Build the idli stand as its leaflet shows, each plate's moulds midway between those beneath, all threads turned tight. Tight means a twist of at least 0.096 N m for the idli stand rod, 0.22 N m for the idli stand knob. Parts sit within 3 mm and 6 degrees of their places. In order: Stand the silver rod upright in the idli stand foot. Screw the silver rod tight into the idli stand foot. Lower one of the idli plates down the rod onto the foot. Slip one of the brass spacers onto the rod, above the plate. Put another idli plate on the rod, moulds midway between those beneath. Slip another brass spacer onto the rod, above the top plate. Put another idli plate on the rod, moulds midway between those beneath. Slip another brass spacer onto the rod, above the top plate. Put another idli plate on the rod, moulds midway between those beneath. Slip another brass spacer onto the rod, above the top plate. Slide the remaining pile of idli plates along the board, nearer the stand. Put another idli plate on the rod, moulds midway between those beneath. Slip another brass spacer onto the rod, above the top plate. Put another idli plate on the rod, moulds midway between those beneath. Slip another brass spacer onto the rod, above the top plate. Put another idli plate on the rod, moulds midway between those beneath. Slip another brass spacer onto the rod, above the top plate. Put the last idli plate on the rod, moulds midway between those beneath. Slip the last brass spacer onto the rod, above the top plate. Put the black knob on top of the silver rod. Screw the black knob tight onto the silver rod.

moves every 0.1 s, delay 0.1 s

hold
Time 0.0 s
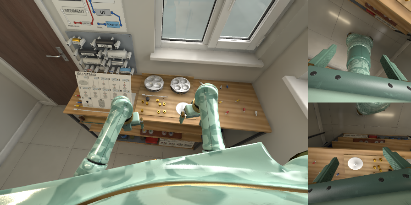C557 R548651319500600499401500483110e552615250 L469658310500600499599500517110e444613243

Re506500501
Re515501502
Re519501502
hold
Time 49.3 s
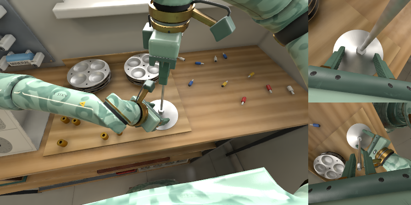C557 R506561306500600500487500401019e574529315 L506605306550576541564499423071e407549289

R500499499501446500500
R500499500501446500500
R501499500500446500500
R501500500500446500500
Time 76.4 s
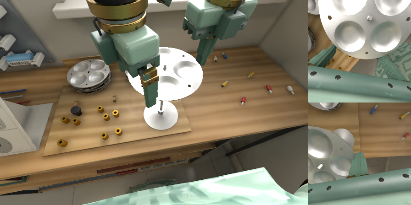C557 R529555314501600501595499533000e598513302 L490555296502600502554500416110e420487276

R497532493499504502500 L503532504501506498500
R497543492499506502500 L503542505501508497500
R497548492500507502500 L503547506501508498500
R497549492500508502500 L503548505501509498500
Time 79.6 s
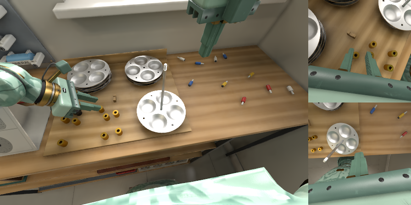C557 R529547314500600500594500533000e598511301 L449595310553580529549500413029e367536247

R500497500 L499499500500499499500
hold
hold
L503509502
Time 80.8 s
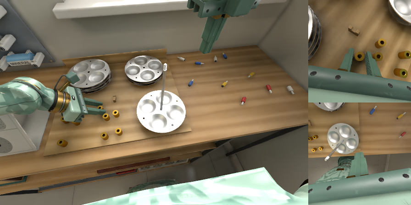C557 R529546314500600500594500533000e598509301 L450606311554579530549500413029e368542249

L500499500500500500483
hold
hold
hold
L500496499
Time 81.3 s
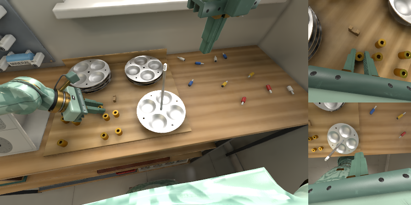C557 R529546314500600500594500533000e598509301 L450606311554579530549500413020e368542249

L500489499500500500490
L504480499
L510471499500501500500e501486504
L518463498500502500500e504481510
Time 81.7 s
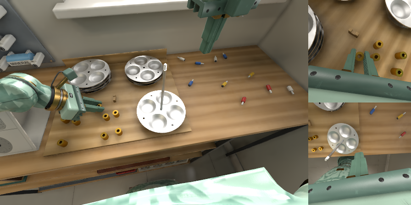C557 R529546314500600500594500533000e598509301 L451601311554579530550500413020e368540249

L525461498500503500500e508480516
L530460498500504500500
L533460497500504500500
L535460497500504500500
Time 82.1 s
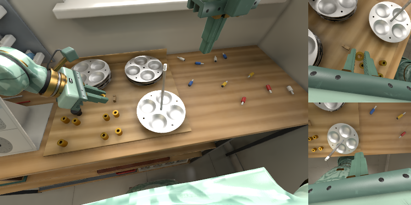C557 R529546314500600500594500533000e598509301 L461584311555579528546500411020e371531255

L535460497500504500500
L533461497500504499500
L534460497500504499500
L534460497500503500500
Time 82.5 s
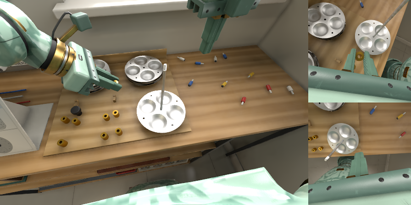C557 R529546314500600500594500533000e598509301 L476567309556579525541500409020e379520265

L534461497501503500500e526471515
L535463497501504499500e526473513
L535468497500503499500e530475513
L533477497500502500500
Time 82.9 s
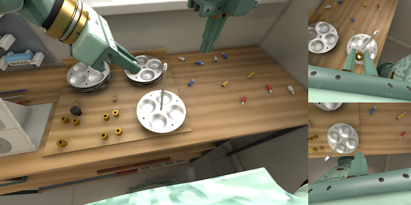C557 R529546314500600500594500533000e598509301 L491550308557579522536500407020e391507272

L532486497
L526493498
L517498499
L509499499
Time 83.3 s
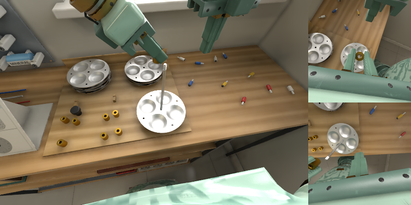C557 R529546314500600500594500533000e597509301 L505543307557579521534500406020e403500277

L504500499
hold
hold
L500499499500501500500
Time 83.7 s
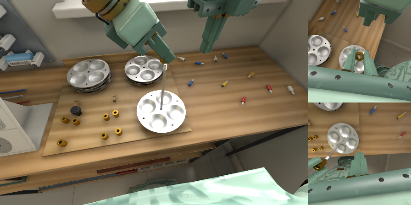C557 R529546314500600500594500533000e598509301 L507543307558579521534500406020e405500278

hold
hold
L502501499
L503502499
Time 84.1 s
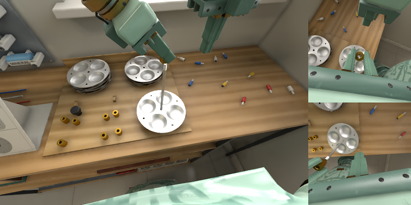C557 R529546314500600500594500533000e598509301 L507543307558579520533500406020e405500278

L502503499
L500503499
L500505500
L500506500
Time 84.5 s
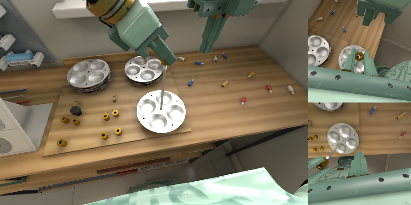C557 R529546314500600500594500533000e598509301 L508544307558579520533500406020e406500279

L500504499
hold
hold
L500502500
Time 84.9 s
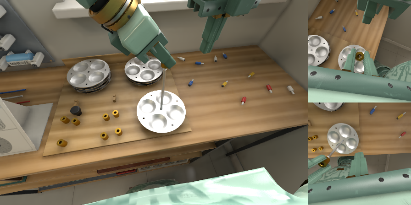C557 R529546314500600500594500533000e598509301 L508546307558579520533500406020e406501279

L500506500
L500508499
L500507499
L500504499
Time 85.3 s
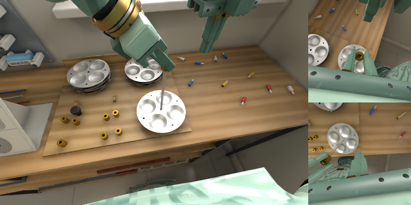C557 R529546314500600500594500533000e598509301 L508549307558579520533500406020e406502280

hold
hold
L500509499
L500519499
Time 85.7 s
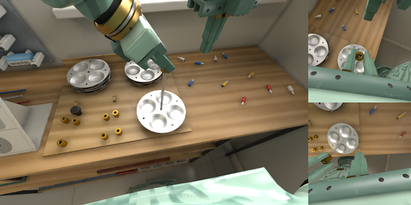C557 R529546314500600500594500533000e598509301 L508550307558579520533500406020e406503280

L500532500
L500543500
L500548499e502522510
L500548499
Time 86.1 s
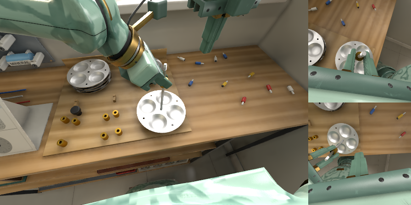C557 R529546314500600500594500533000e598509301 L508566307558579520533500406020e406510284

L500548499
L499548499
L499543499
L500535500
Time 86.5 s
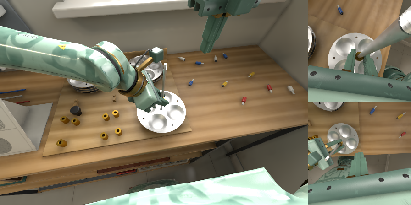C557 R529545314500600500594500533000e598509301 L508587306558579520533500406020e407522288

L500522500
L500511500500500500514
hold
hold
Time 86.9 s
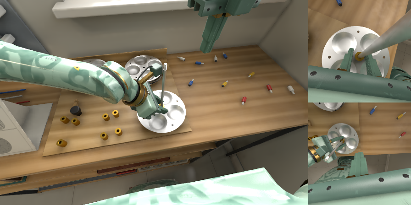C557 R529545314500600500594500533000e598509301 L508596307558579520533500406034e408531289

L500499499
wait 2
R499500505 L498498499
R498500512 L495495498500500500505
R496502519 L489491496
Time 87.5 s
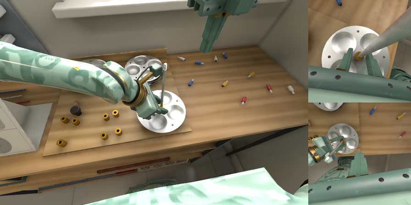C557 R528545315500600500594500533000e597509301 L508596306558579520533500406034e407531289

R494506525500502500500 L482488496500500500512
R492512530500505500500 L474488498500500502500
R490520533501507500500 L467490502499501505511
R489527532501509500500 L463493510498503508500
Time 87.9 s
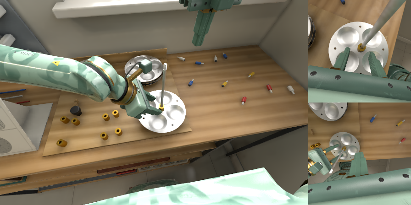C557 R526548326500600499596500530000e593510304 L500591305557580520533500406047e400526285

R488533531501512500500 L461496518497504511507
R488536530501513501500 L463499526496504513500
R488537529500513501500 L466500533496504514500
R488537529500512500500 L472501538496504515500
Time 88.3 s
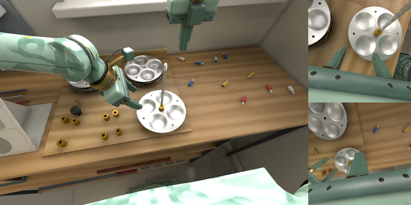C557 R521562340500600500599500514000e586518309 L484589313546588515528501404065e394520280

R488537528501512500500 L476501541496505516497
R490536526501511500500 L481501544496505515500
R492534523501509501500 L485500546497504514500
R494529518501505501500 L486500546498503513500e538503519
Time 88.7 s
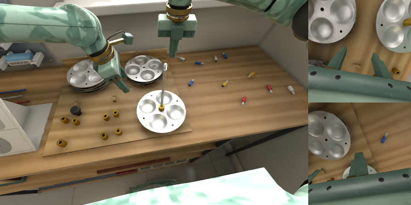C557 R516579352500600499600500496000e578527314 L473590331526596506521500402062e403519285

R496523512501503500500 L485500545499503511500e539505518
R497517508 L486500541499502509500
R498511504 L488500536499502507500
R500504502 L492500526500502505500
